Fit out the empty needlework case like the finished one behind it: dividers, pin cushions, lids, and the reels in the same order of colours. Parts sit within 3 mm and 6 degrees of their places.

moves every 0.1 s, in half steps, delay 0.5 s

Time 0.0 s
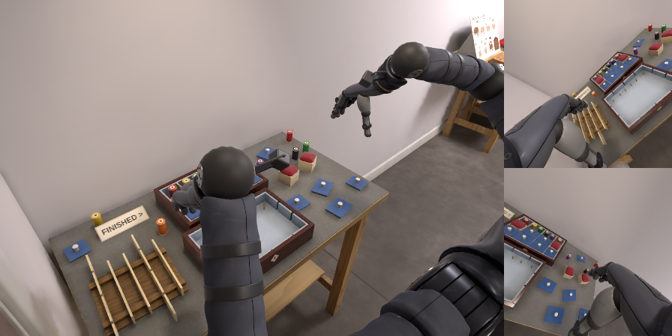C537 R565606442500600500445500584096t515488623i521606624m504606625r487607622l472604602e650581451 L481612355500600500554500416096t515512623i521394624m504394625r487393622l472396602e504617276

hold
B500500504
B500500515
B500500529
L499500496 B500500543
R496500496 B500500555
L499500496 B500500564
B500500569
R502498499 B500500571
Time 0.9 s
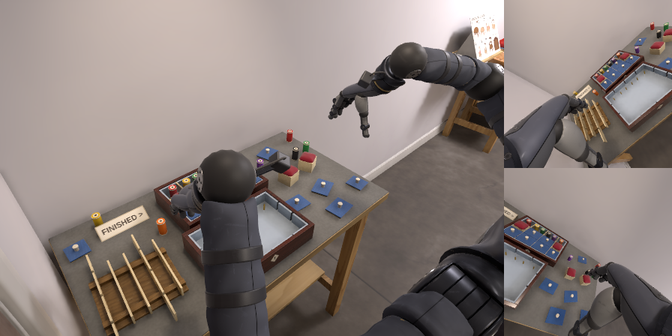C537 R562606440500600500443500582096t515488623i521606624m504606625r487607622l472604602e648581452 L480612352500600500557500418096t515512623i521394624m504394625r487393622l472396602e505617274

R502498499 L502500499 B500500571
B500500569
B500500563
B500500553
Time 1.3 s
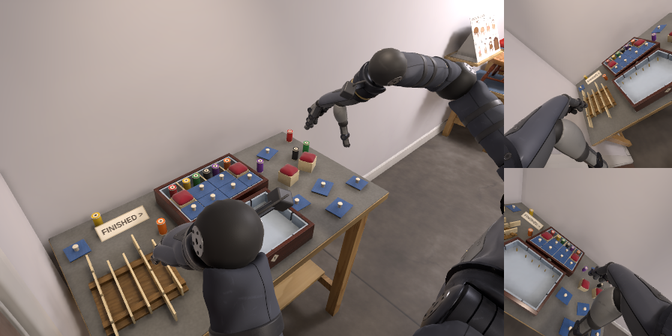C537 R544606426500600500430500571096t515488623i521606624m504606625r487607622l472604602e629581453 L479612324500600500570500429096t515512623i521394624m504394625r487393622l472396602e516617255

L501498504 B500500542
B500500529
R502500506 B500500515
L499500504 B504500499
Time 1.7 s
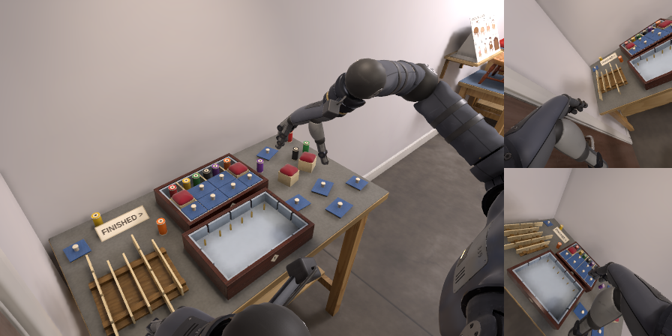C537 R526606405500600500416500554096t515488623i521606624m504606625r487607622l472604602e604580449 L485612292500600500584500445096t515512623i521394624m504394625r487393622l472396602e535618232

B514500482
B526499466
R492506510 L490502511 B538498452
R493506512 B548497441
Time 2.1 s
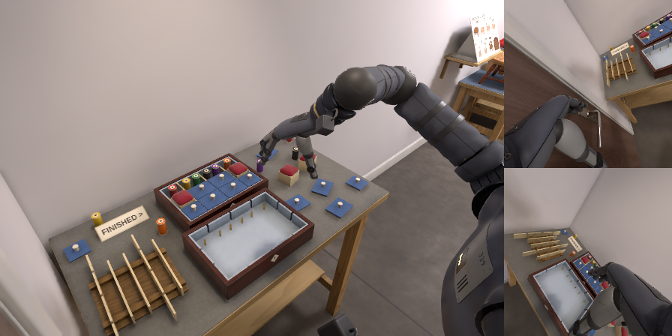C537 R519606392500600500410500544096t515488623i521606624m504606625r487607622l472604602e588580444 L491612275500600500590500455096t515512623i521394624m504394625r487393622l472396602e550617220

B554497435
B556497433
B555497434
B551497437
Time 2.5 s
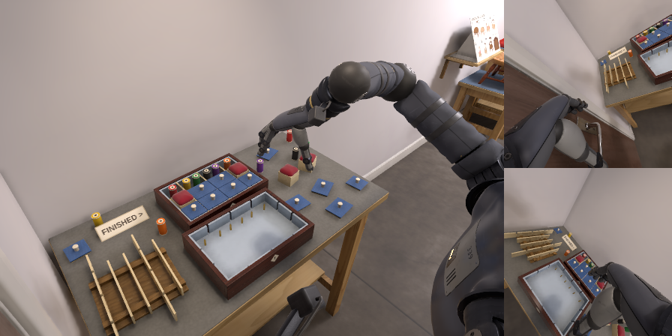C537 R517605403500600501414499551096t515488623i521606624m504606625r487607622l472604602e588580449 L481612288500600501586500449096t515512623i521394624m504394625r487393622l472396602e540617226

B543498447
B533498461
B520499476
R504494489 B508499491
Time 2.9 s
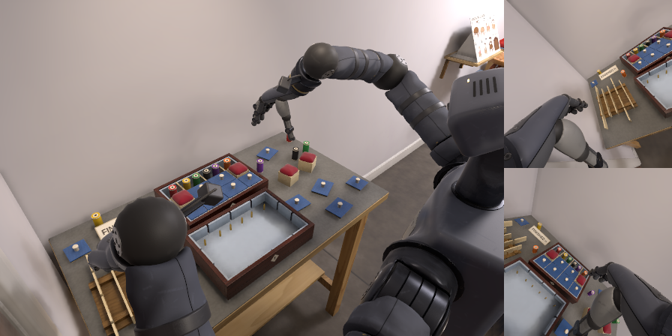C537 R513606439500600500425500567096t515488623i521606624m504606625r487607622l472604602e592581467 L454612333501600500575500433096t515512623i521394624m504394625r487393622l472396602e502616258

R503494488 L504498486
hold
hold
hold
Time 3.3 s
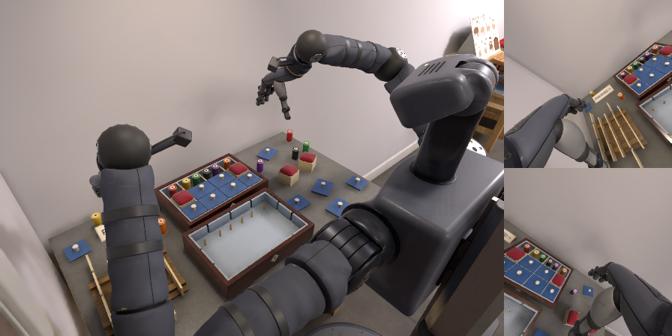C537 R514606463500600499435501576096t515488623i521606624m504606625r487607622l472604602e598581482 L441613367501600499564499424096t515512623i521394624m504394625r487393622l472396602e474616290

hold
hold
hold
R500500497
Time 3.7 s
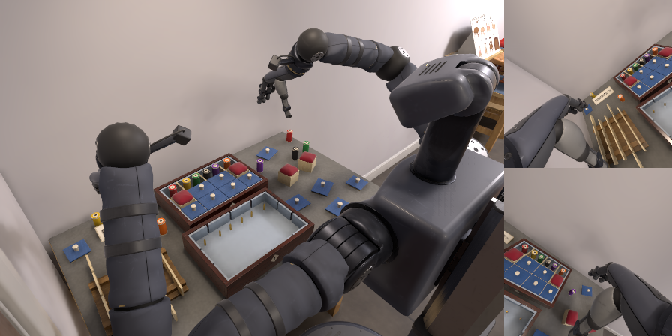C537 R515605464500600500436500577096t515488623i521606624m504606625r487607622l472604602e598580483 L441612369500600500563500423096t515512623i521394624m504394625r487393622l472396602e472617293

hold
R500500503 B500500500
Lr500502501
Li501500500m501500500r500525500l501510505
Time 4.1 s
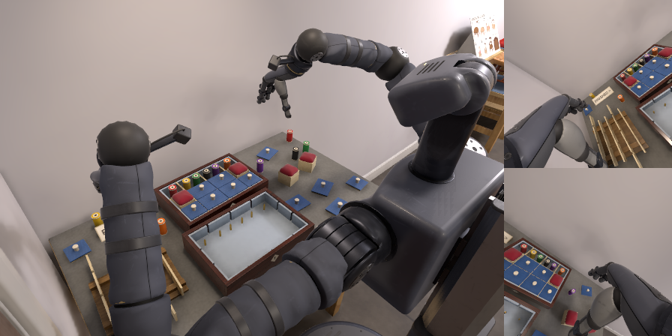C537 R515606465500600500437500577096t515488623i521606624m504606625r487607622l472604602e598580483 L441612370500600500563500423096t515512623i521394624m504394625r487393622l472396602e472617293

Li502500500m502500500r501555484l504540505
Li502500500r502558458l507562483
Lr502536446l506551456
Lr501512463l503523457
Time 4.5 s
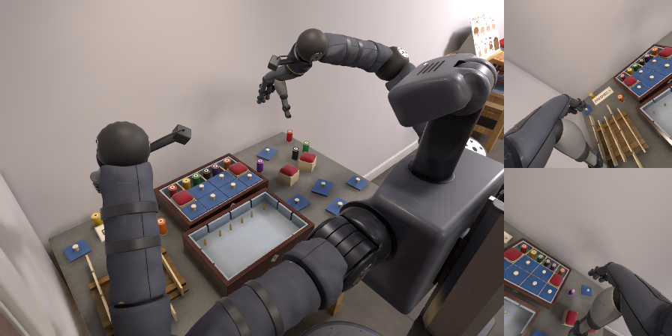C537 R515606465500600500437500577096t515488623i521606624m504606625r487607622l472604602e598580483 L440612370500600500563500423096t515512623i521394624m504394625r487393622l472396602e472617294

Lr501501486l500501477
Lr500500497l500499494
Ll501500498
Rr500498500 Lr500500499l501500498
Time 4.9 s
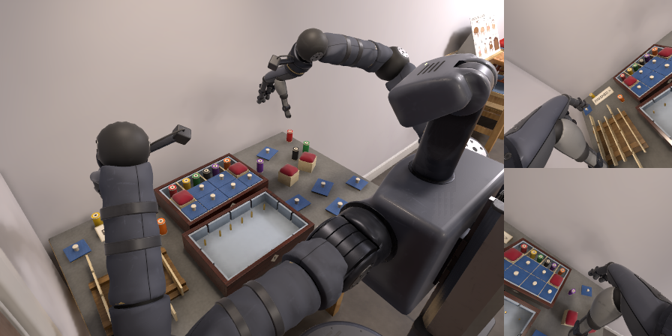C537 R514606465500600500437500577096t515488623i521606624m504606625r487607622l472604602e598580483 L440612370500600500563500423096t515512623i523395624m506394625r489455592l478452597e472617294

Ri501500500m501500500r500475500l501490505
Ri502500500m502500500r501445484l504460505 Ll500500498
Ri502500500r502442458l507438483
Rr502464447l506449456 Ll500500499
Rr501489464l503477457
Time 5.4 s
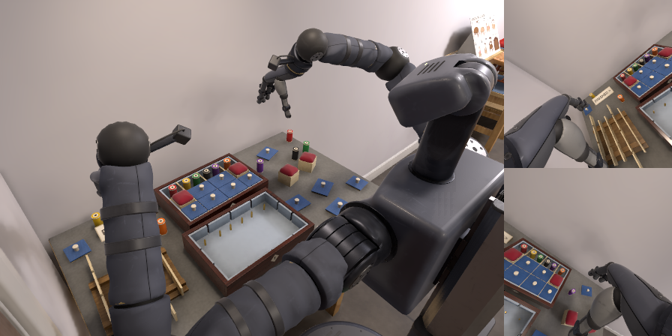C537 R515606465500600500437500577096t515488623i521606624m504606625r487607622l472604602e598580483 L440612370500600500563500423096t515512623i523394624m506394625r490460567l479462562e472617293

Rl500499477
Rr501500496l500501494
Rl501500498 B499500502
Rr500500499l501500498 B492500513
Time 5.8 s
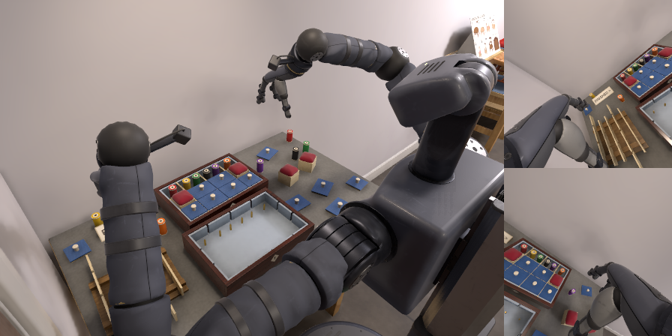C537 R515606465500600500437500577096t515488623i523605624m506606625r489544592l478548597e598580483 L440612370500600500563500423096t515512623i523394624m506394625r490460566l479461560e472617293

B481500530
R503496490l500500498 L503498490 B473499542
B472499543
Rl500500499 B479499531
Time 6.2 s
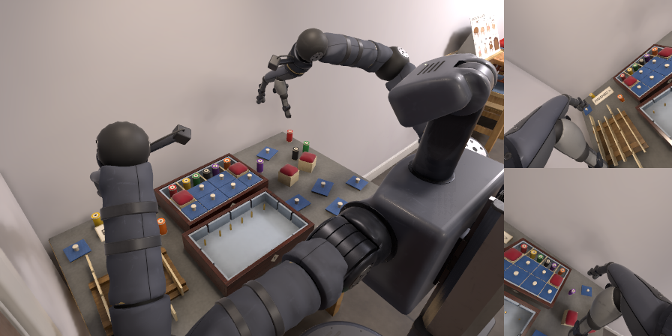C537 R514606465500600500437500577096t515488623i523606624m506606625r490540567l478539563e598580483 L440612370500600500563500423096t515512623i523394624m506394625r490460566l479461560e472617293

B490500512
R497508518 L495502519
hold
hold
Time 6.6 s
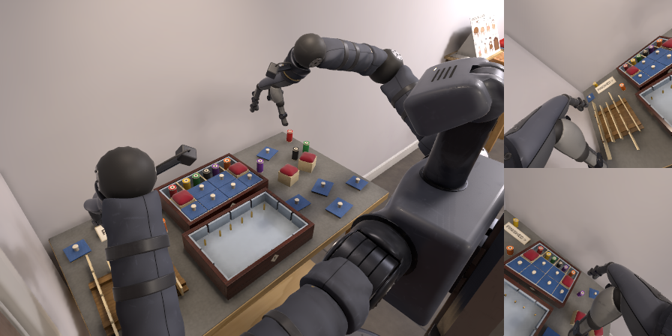C537 R510606450500600500429500570096t515488623i523606624m506606625r490540566l479539561e593581478 L446612347501600500571499429096t515512623i523394624m506394625r490460566l479461560e483617278

hold
L504498491
hold
hold
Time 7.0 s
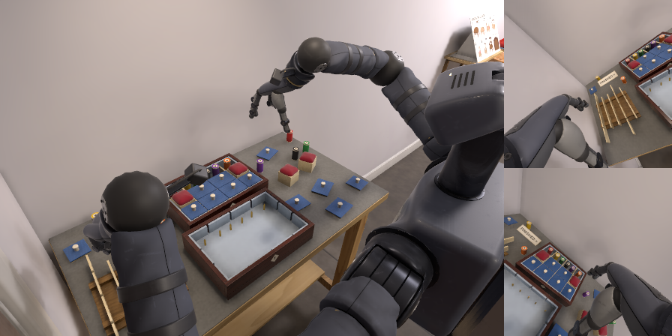C537 R511606444500600500427500568096t515488623i523606624m506606625r490540566l479539560e591580474 L450612340500600500573500432096t515512623i523394624m506394625r490460566l479461560e492617268

hold
hold
hold
hold
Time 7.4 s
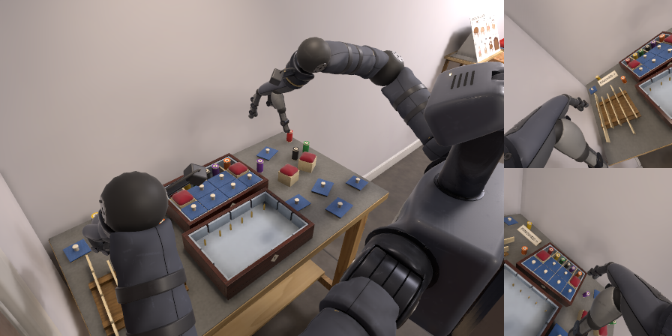C537 R511605443500600500427500568096t515488623i523606624m506606625r490540566l479539560e591580474 L450612339500600500573500432096t515512623i523394624m506394625r490460566l479461560e492617268

Le495506503
hold
Le490514511
Le486520515
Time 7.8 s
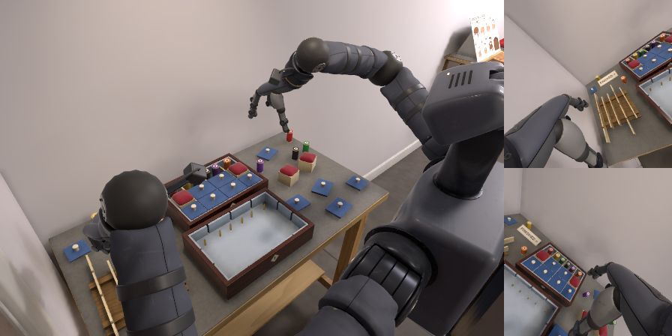C537 R510606444500600500427500568096t515488623i523606624m506606625r490540566l479539560e591580474 L450612339500600500573500432096t515512623i523394624m506394625r490460566l479461560e492617268

Le483524519
Le483526522
Le479530528
Le473536541
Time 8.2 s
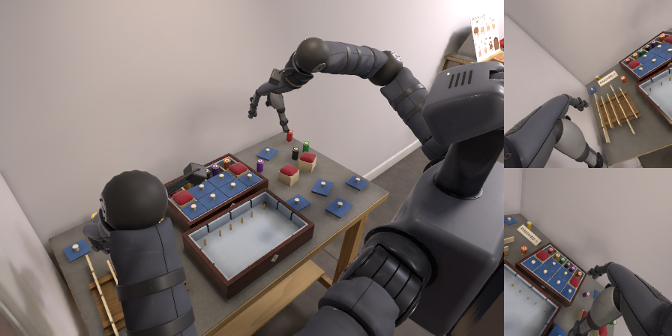C537 R510606444500600500426500568096t515488623i523606624m506606625r490540566l479539560e591580474 L450612339500600500574500432096t515512623i523394624m506394625r490460566l479461560e491618269

Le474536543
hold
hold
Le498502504
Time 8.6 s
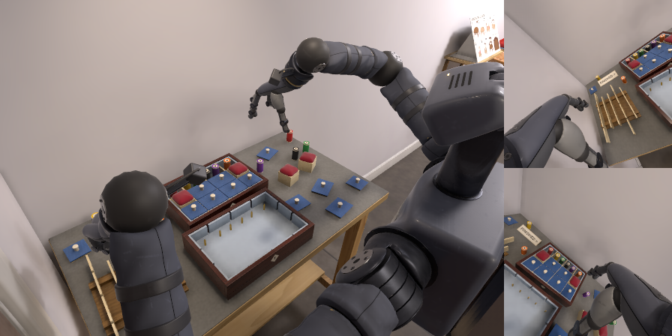C537 R510606444500600500427500568096t515488623i523606624m506606625r490540566l479539560e591581474 L450612339500600500573500432096t515512623i523394624m506394625r490460566l479461560e488623273

hold
hold
L493490508t500496501i500507501m500504500e505472485
L487480517500496500500t500488501i500515501m500512500e507448480
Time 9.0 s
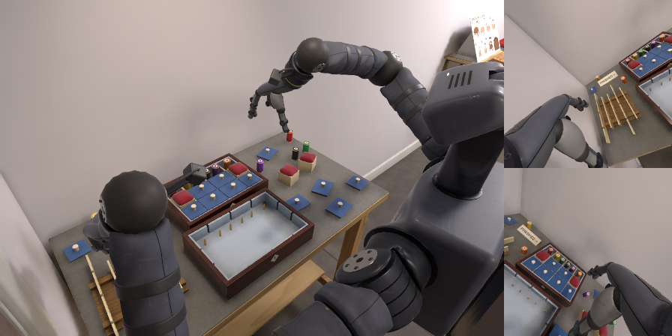C537 R510606444500600500427500568096t515488623i523606624m506606625r490540566l479539560e591581474 L450612339500600500573500432096t515512623i523394624m506394625r490460566l479461560e483629280

L474480527500486500500i501514501m500512500e489460509
L460484539501476502500t500487500i501511500m500512500e472480539
L452498544501470502500t500488500i500511500m500512500e473486541
L451514540500466500500t500487500i500511500m500512500e482486529
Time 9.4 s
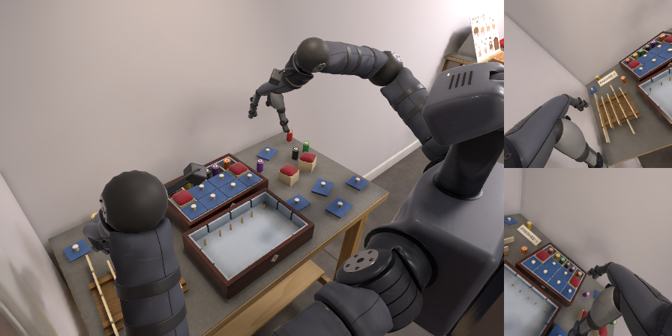C537 R510606444500600500427500568096t515488623i523606624m506606625r490540566l479539560e591581474 L450612340500600500573500432096t515512623i523395624m506394625r490460566l479461560e483629281

L455526531500464500500t500487500i500511500m500512500e490490515
L459532524501462502500t500489500i500512500m500512500
L460536523501462502500t500490500i500513500m500512500
L461542525500464500500t500491500i500513500m500512500
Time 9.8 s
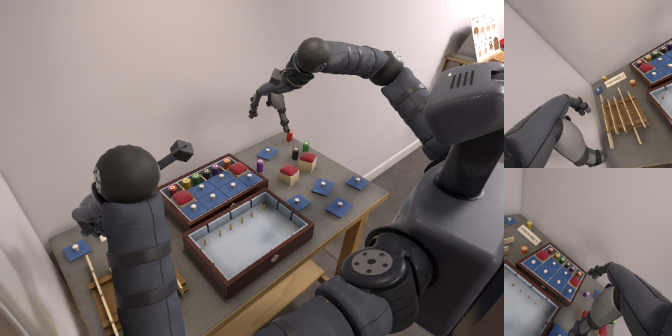C537 R510605444500600500427500568096t515488623i523606624m506606625r490540566l479539560e591580474 L443608346500600500582500442071t515497624i524412626m506409625r490460566l479461560e480622283

L460548523500464500500t500491500i500506500m500511500
L463550519501462502500t500490500i500504500m500505500
L465552516501462502500t500496500m500504500
L467554515500464500500t500496500
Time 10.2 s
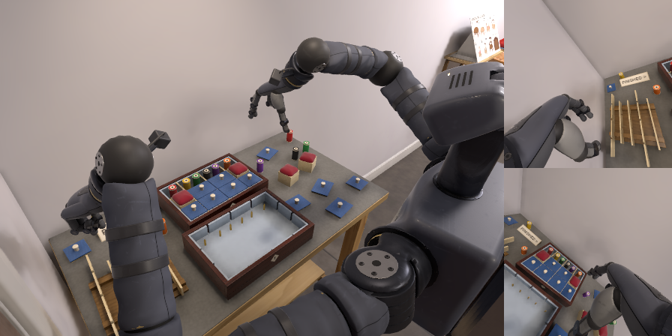C537 R510606444500600500427500568096t515488623i523606624m506606625r490540566l479539560e591581474 L434613352500600500593500464044t515483624i524425626m506423625r490460566l479461560e477620289

L466558513498464501500t500498499i499503499m500503499r500500499l500500499
L468562512498464501500t500498500i500501500m501501500
L469566511500464500500
L472570507500464500500i500499500r500500501
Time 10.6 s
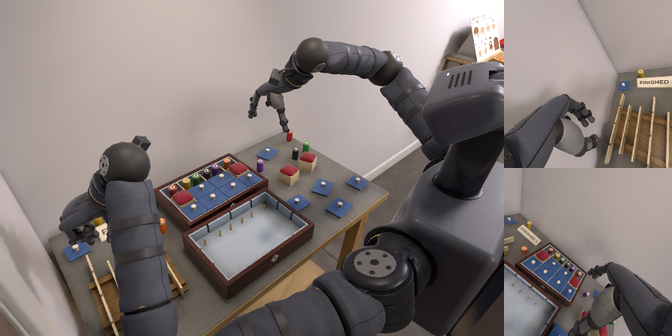C537 R510606444500600500427500568096t515488623i523606624m506606625r490540566l479539560e591581474 L425623357500600500600500491021t515472624i524437626m506436625r490460566l479461560e474623295

L474578503500464500500r500500501
L475586501500464500500
L481590495501468502500e504530511
L489590490499472503500e506528503
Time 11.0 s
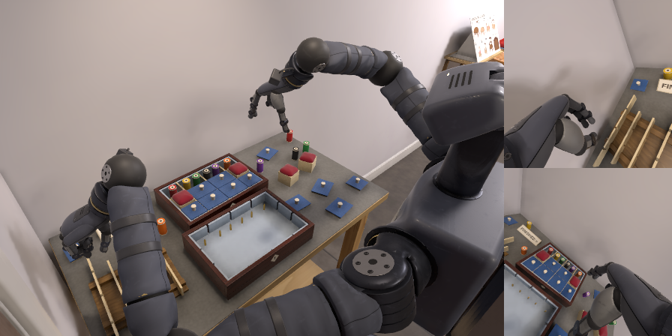C537 R510606444500600500427500568096t515488623i523606624m506606625r490540566l479539560e591581474 L417638360500600500597500523014t515468624i524439626m506439625r490460565l478461559e473628301

L496578486498480501500e509524495
L503562485500490500500
L506542487500496500500
L507526492500498500500
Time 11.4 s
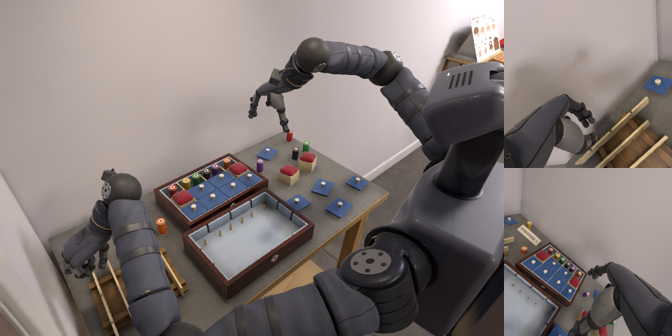C537 R510606444500600500427500568096t515488623i523606624m506606625r490540566l479539560e591581474 L411656361501600500588499548015t515468624i523438625m507438626r490460566l478461559e472635307

L504512495
hold
hold
hold
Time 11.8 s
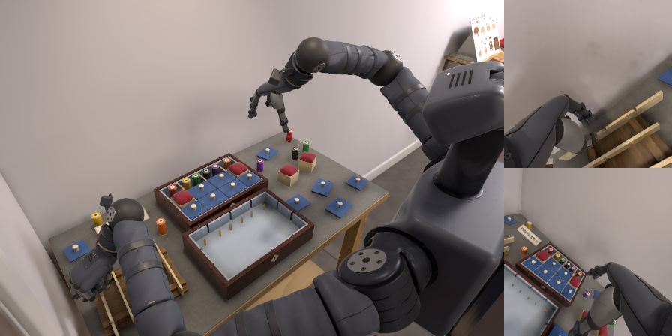C537 R510606444500600500427500568096t515488623i523606624m506606625r490540566l479539560e591580474 L411672358500600500581500559015t515468624i523438625m507438626r490460566l478461559e474640306

hold
L499510498
L499522498
L500532500
L500536500t500496500i500504500m500505500
L500532500t500495500i500505500m500506500
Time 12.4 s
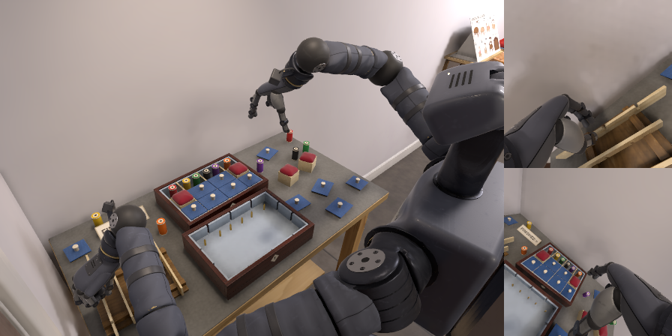C537 R510606444500600500427500568096t515488623i523606624m506606625r490540566l479539560e591580474 L411675357500600500581500559015t515468624i523438625m507438626r490460566l478461559e475641305

L501520502t500495500i500505500m500506500
Lt500495500i500505500m499506500
Lt500495500i500505500m500506500
Lt499500500i500506500m500501499
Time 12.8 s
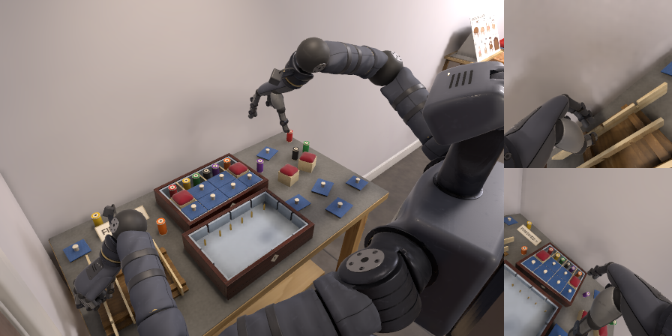C537 R510606444500600500427500568096t515488623i523606624m506606625r490540566l479539560e591580474 L411679357500600500581500559015t515468624i523438625m507438626r490460566l478461559e476643304

Lt500495498i500502499m500503498r500500499
Lt501490496i499502498m499504497r500500497l501499498
Lt501485495i499503497m499506497
L500500500t501487496r500500497l501499497
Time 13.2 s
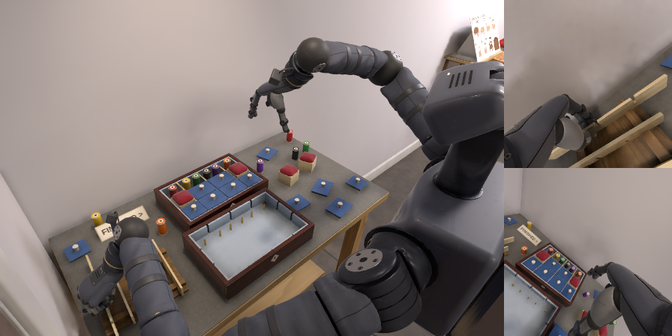C537 R510606444500600500427500568096t515488623i523606624m506606625r490540566l479539560e591580474 L411684357500600500581500559003t515463625i524444626m507445626r490460566l478461559e476644304

Li499505498r500500497
L500498500r500500497l500500498
L500486500r500500497l500500498
L500470500
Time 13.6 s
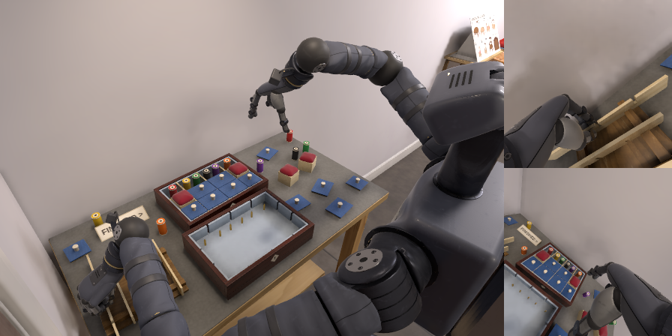C537 R510606444500600500427500568096t515488623i523606624m506606625r490540566l479539560e591580474 L411684357500600500581500559002t515463625i524446626m507446626r490460566l478461559e476644304

L503454501500502500500r500499497l500499498
L509442504500504500500
L528438521502516499500r500499498l500499498
L553440539502528499500
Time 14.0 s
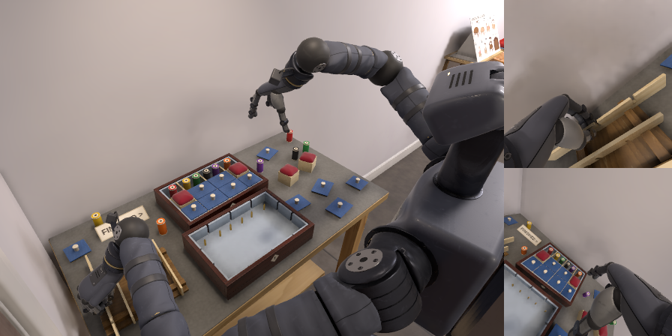C537 R510606444500600500427500568096t515488623i523606624m506606625r490540566l479539560e591580474 L411684357500600500581500559001t515461624i524446625m506446626r490460561l479460556e476644304

L570450552502538499500i498506498r500499498l500499498e498486489
L581466559501544497500e499490491
L585478562501546497500
L586484564501548497500r499498499
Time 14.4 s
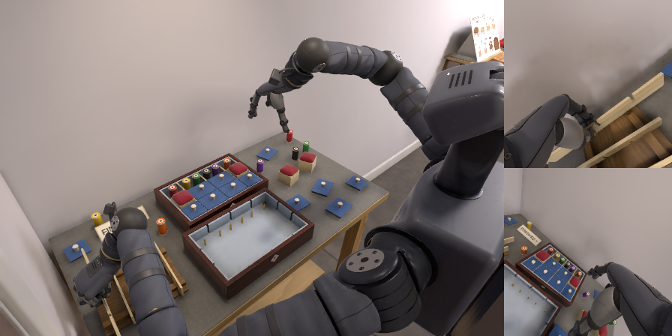C537 R510606444500600500427500568096t515488623i523606624m506606625r490540566l479539560e591580474 L412675357500600500582500558001t515461624i524446625m506446625r490459558l478459553e475642305

L585490566502548496500
L585494566502548496500
L587498565501548497500
L586500564501548497500e496508525
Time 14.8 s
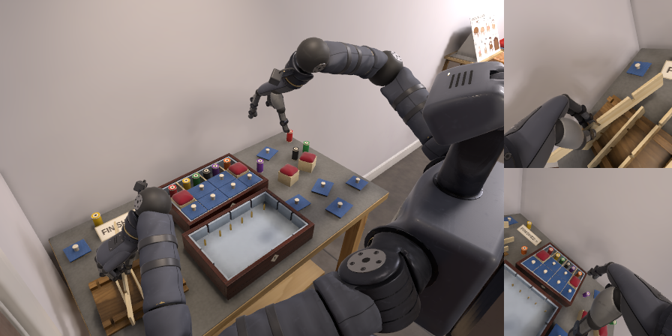C537 R510606444500600500427500568096t515488623i523606624m506606625r490540566l479539560e591580474 L426664368501600501594499534001t515461624i523445625m506446625r490458556l478458551e475639303

L586500564501548497500e495508531
L587502565501548497500e496512541
L587506565500548496500e498516545
L584508565500546496500e498516545
